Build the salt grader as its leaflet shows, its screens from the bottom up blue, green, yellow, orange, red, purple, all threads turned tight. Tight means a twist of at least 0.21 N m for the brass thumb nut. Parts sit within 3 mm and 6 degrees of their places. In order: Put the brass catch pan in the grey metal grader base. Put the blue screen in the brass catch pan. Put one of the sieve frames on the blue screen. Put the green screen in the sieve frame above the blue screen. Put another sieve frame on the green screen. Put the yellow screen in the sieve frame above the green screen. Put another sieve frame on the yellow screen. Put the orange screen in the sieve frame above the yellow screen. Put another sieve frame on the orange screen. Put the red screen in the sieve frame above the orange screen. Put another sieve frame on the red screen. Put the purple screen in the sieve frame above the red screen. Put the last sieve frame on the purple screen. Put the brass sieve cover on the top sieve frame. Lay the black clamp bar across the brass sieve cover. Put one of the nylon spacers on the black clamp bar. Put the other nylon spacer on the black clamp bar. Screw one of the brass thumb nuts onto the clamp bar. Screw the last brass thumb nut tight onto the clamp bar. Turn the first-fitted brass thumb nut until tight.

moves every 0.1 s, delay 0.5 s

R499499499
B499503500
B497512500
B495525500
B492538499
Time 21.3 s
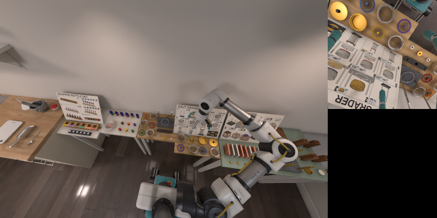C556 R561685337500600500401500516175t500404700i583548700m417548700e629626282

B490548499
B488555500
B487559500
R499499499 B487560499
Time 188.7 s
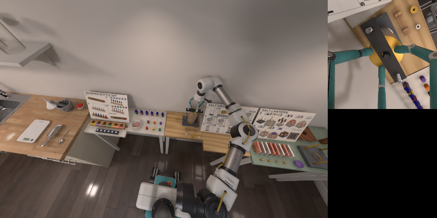C556 R570698385500600500407500463052t500469699i532518699m474515699e609639306

R497478474500501500500t500505500i490494500
R494492461500502500500t500505500i489494500m504498500
R490508452500503500500t500501500i499499500m501499500
R486527451t500506499i495497498m507496498
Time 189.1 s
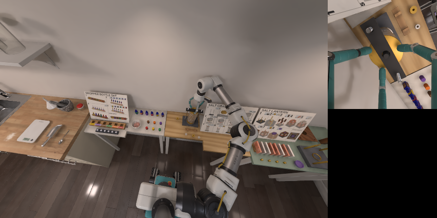C556 R570695385500600500407500463055t500469699i535520700m473515699e609637306

R484539456t500502500i498498500m501499500
R483549464t500501500i497498500m501499500
R482554469499499500500t500505499i493496499m506497499
R482556472t500499500i499500500m500501500
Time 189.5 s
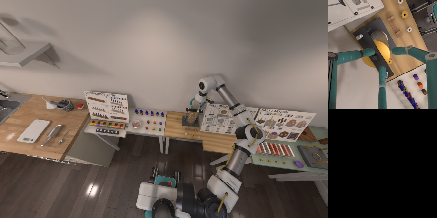C556 R568691373500600501406501465039t500475699i523514700m478513699e616636300

R483556474499498501500t500498501i500500501m498501501e508523494
R484556477t500497501i502501501
R486556480
R490549486500499500500
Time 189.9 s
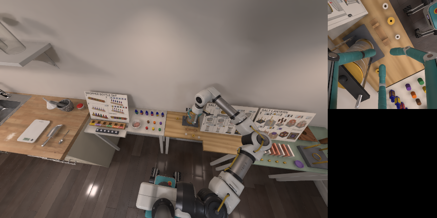C556 R563708359501600501406501466030t500479699i519511699m482510699e623644295

R494538492
R497522496
hold
hold
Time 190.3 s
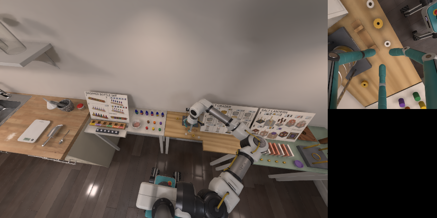C556 R557733350500600500407500464032t500477700i519511700m480511700e625653294

hold
R499507500
R499515500
R499521500
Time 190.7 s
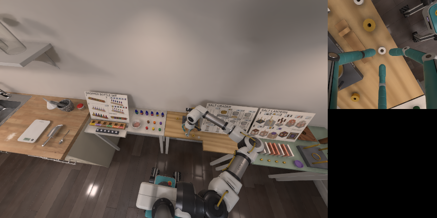C556 R556741349500600500407500463032t500477700i519511700m480511700e625658294

R499521500t500503500i497498500m503499500
R499518499t500505500i495497500m505498500
R499514499t500505500m505497500
Rt500505500i495497500m504497500
R499502500t500502499i497499499m502498499
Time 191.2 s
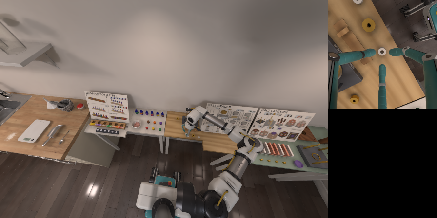C556 R556744349500600500407500463032t500477700i519511700m480511700e625660294

Rt500506498i492496497m507496497
Rt500510497i487492495m513493495
Rt500512496i485491494m515491494
R498496499
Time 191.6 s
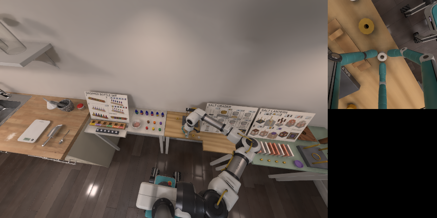C556 R556751349500600500407500463021t500483700i515508700m485509700e624663295

R498485500m514492495
R498471502
R498456508e501479501
R497448512500501500500
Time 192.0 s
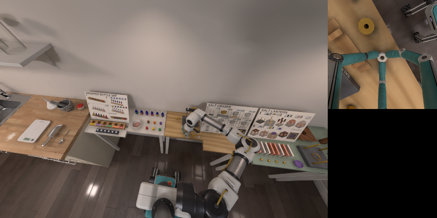C556 R556751349500600500407500463014t500486699i512507699m488507698e624663294

R496443517
R495443519
R495443520500501500500
R495444520
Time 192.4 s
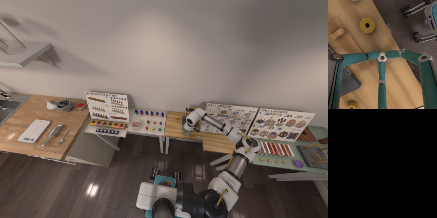C556 R556743350500600500407500463014t500487698i512507699m488506698e624659295

R496444522500501499500
R497445524500501499500t500510497i485491494m515493495
R498446527
R499449530500500500500
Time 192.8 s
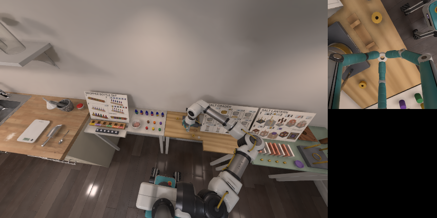C556 R555724356500600500407500464014t500487698i512507699m488506698e621649298

R501452534500499500500
R502458536
R502469534501498499500
R502481530
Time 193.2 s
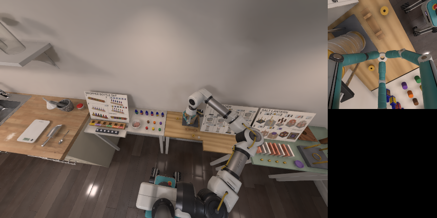C556 R554702366500600500406500466014t500487698i512507699m488507699e615641302

R502497520
R501509512
R500510504
R500505501
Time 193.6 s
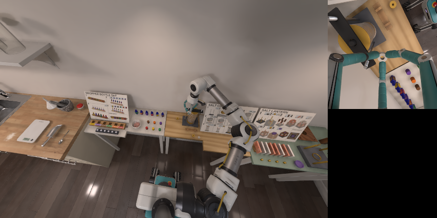C556 R555688378499600499406499465014t500487698i512507699m489507699e604634308

R499500499
hold
hold
R498500499
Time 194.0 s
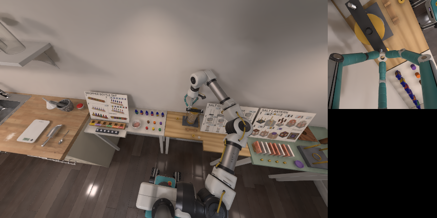C556 R556688385500600500407500464014t500487698i512507699m489507699e601634310

R498502499
R498504499
R499505499
R499505499
R499505499
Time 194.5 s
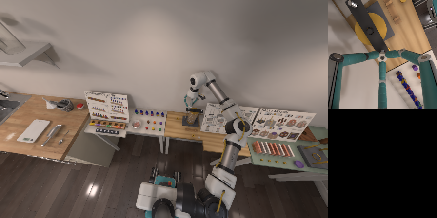C556 R556688385500600500407500464014t500487698i512507699m489507699e601634310

R498505499
R498505499
R498505498
R499505498
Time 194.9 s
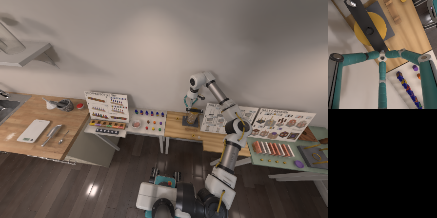C556 R556690385500600500407500464014t500487698i512507699m489507699e601635310

R499505499
R499505499
R499505499
R499505499
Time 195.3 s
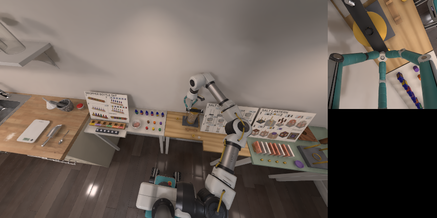C556 R556692385500600500407500464014t500487698i512507699m489507699e602636310

R498504499
R498502499e499499501
hold
hold
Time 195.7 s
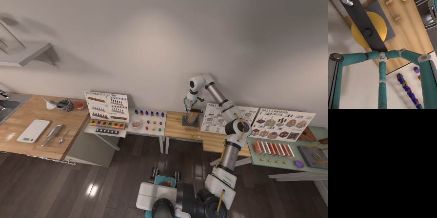C556 R556694385500600500407500464014t500487698i512507699m489507699e602637310

hold
Rt500507498i489493496m511494496
Rt500503499i496498499m504498499
Rt500499500i501500500m499500500
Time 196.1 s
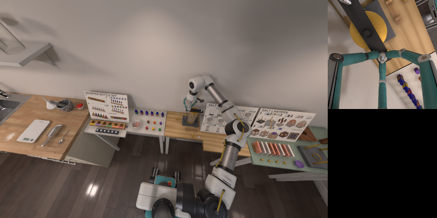C556 R556696385500600500407500464014t500487698i512507699m489507699e602637310

Rt500499500i501501500m499501500
Rt500498500i501501500m499501500
Rt500498500i502501500m499501500
Rm499501500
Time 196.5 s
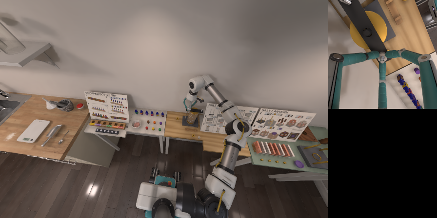C556 R556696385500600500407500464015t500486699i512507699m488507699e602637310

Rt500500499m499501500
R499497499t500499500i502501500m497501500
R499488499t500496500i504502500m494503500
R499477498t500495501m494503500
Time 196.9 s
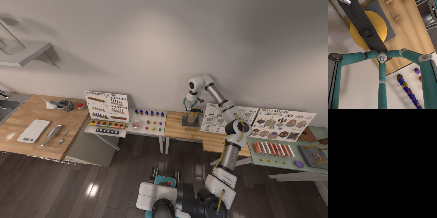C556 R556696385500600500407500464019t500484699i514508699m487508699e602637310

R499470495
R501471490i501501501m499500501
R506482479
R512495469500501500500m501500500
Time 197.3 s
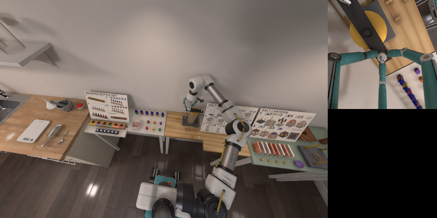C556 R556695385500600500407500464025t500482698i517509699m483510699e602637310

R518511461
R522524458499502500500
R524535460499503500500
R524540463499503500500
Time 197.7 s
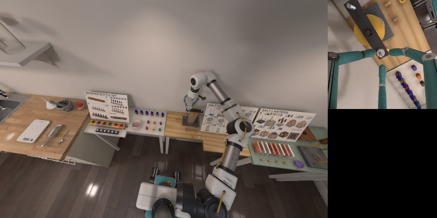C556 R557686382500600501407500464032t500478699i519511700m480511700e604632308

R524542465499503500500
R523543466499503500500
R523544467
R523545468500502500500
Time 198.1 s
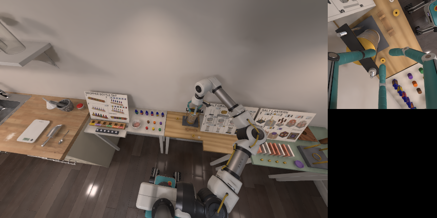C556 R566695366500600501406501466031t500478699i519511700m481511699e618637298

R523545469500502501500e525518465
R522545470500503500500
R520546472
R517545476500502500500
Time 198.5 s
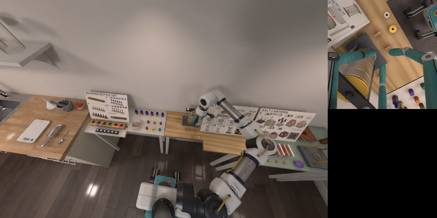C556 R575712354500600500405501469031t500478699i519511700m481511699e629645287

R511540483
R505531491
R501518496
hold
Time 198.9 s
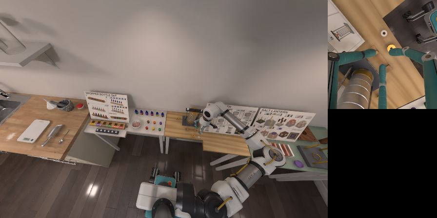C556 R582727345500600501404500472031t500478699i519511700m481511699e637652276

hold
hold
hold
R498507500
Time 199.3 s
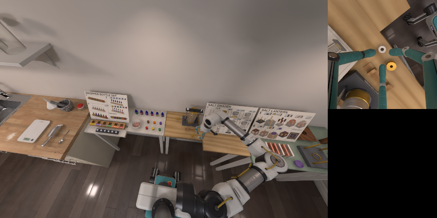C556 R585739341500600500404500473031t500478699i519511700m481511699e639657271

R498515500
R499522499
R499522500t500502500i497498499m502499500
R499518499t500504500i495497499m504497500
R499513500500500500500i495497500
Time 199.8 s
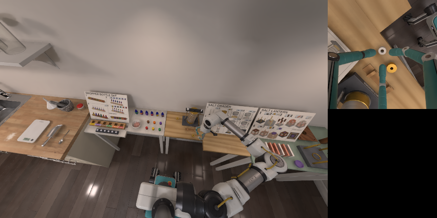C556 R585741341500600500404500473031t500478699i519511700m481511699e640657271

R499508499t500504500m504498500
R499503499t500504500i497498500m504498500
Rt500504500
Rt500503499i494497498m505497498
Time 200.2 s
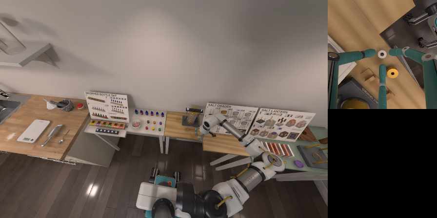C556 R585749341500600500404500473026t500481699i516510699m483510699e639660272

Rt500506497i488494496m510494496
R499497500t500510496i484491494m515491494
R499485501
R498470504
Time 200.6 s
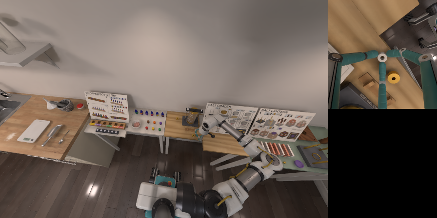C556 R585751341500600500404500473018t500485699i513508699m487508699e639661273

R498456510500499500500m514494495e498483505
R497449517
R497445522500498500500i486491494
R497444525500497499500
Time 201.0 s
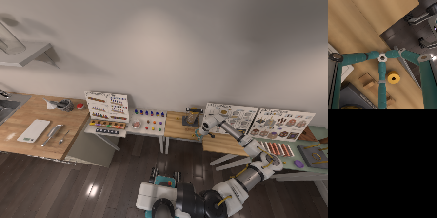C556 R585750341500600500404500473014t500487698i511507699m488506699e639661272

R497445525500497499500
R496445526500497500500
R496446527500497500500
R496446528
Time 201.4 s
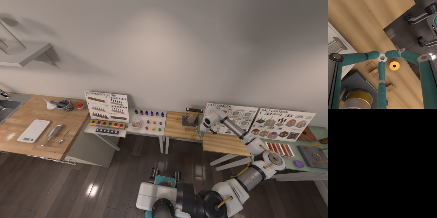C556 R585732347500600500404500472014t500487698i512507699m488506699e637654275

R497447529500498499500m515495495e481477522
R497447530500498500500e478474523
R497450533500497500500
R498455535
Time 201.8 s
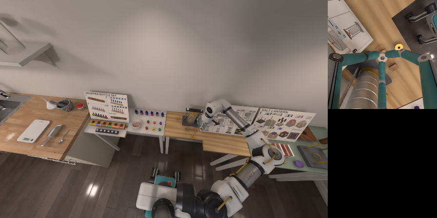C556 R584712357500600500405500468014t500487698i512507699m488506699e633647283

R499466534501498499500
R500479530
R501496520
R501508511i484493494m513492495
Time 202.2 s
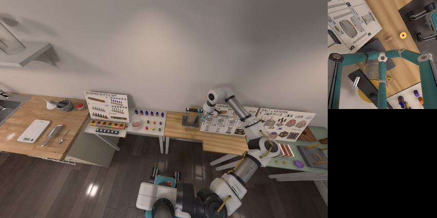C556 R583694368499600499406499465014t500487698i512506699m489507699e625638291

R500510504
Rt500507498i486495495m510493496
Rt500505499i489496496m508494497
hold
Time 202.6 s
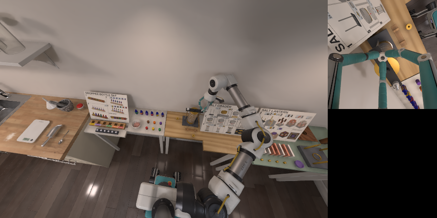C556 R584685379500600500407500464014t500487698i513505699m489508699e616633299

Rm509495497
R499499499t500507498i489495496
R499501499
R499503499i488494496m511496496
